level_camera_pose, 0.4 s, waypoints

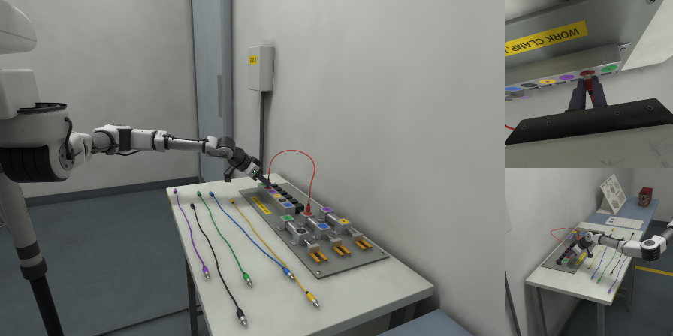R 59 416 1027, 67 68 28, -39 1 92, 12. Base. Camera 1335, 0 33 94, 100 -1 0
R515604507567568528461501592012 B500500500

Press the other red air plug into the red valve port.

R515607507567569527461501592000
